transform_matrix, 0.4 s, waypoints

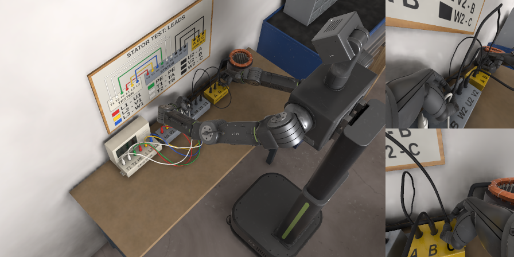R 568 -57 908, 34 64 -69, 88 -47 0, 2, tips 18 29 90, 16 49 93, 6 38 52, -8 36 47, -18 35 43. L 569 139 908, -42 -64 -65, -86 50 7, 2, tips 17 -28 91, 15 -47 92, 6 -37 56, -8 -35 49, -18 -34 45. Base. Camera -161 885 2383, 37 -38 -85, -71 -70 1
right matrix: 0.323 0.883 0.341 0.568 0.612 -0.470 0.636 -0.057 0.721 0.003 -0.692 0.908; gripper: 0.002; thumb: 0.018 0.029 0.090; index: 0.016 0.049 0.093; middle: 0.006 0.038 0.052; ring: -0.008 0.036 0.047; little: -0.018 0.035 0.043
left matrix: -0.280 -0.862 -0.423 0.569 -0.585 0.503 -0.636 0.139 0.761 0.069 -0.645 0.908; gripper: 0.002; thumb: 0.017 -0.028 0.091; index: 0.015 -0.047 0.092; middle: 0.006 -0.037 0.056; ring: -0.008 -0.035 0.049; little: -0.018 -0.034 0.045
base: 0.000 0.000 0.000

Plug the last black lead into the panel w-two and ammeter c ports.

right matrix: 0.322 0.883 0.341 0.568 0.612 -0.469 0.636 -0.058 0.722 0.004 -0.692 0.910; gripper: 0.011; thumb: 0.017 0.023 0.090; index: 0.015 0.055 0.092; middle: 0.006 0.038 0.054; ring: -0.008 0.035 0.047; little: -0.018 0.034 0.044
left matrix: -0.291 -0.862 -0.414 0.571 -0.582 0.503 -0.639 0.141 0.759 0.055 -0.649 0.923; gripper: 0.009; thumb: 0.014 -0.024 0.090; index: 0.015 -0.055 0.091; middle: 0.006 -0.037 0.062; ring: -0.008 -0.034 0.053; little: -0.018 -0.033 0.050
base: 0.000 -0.001 0.000
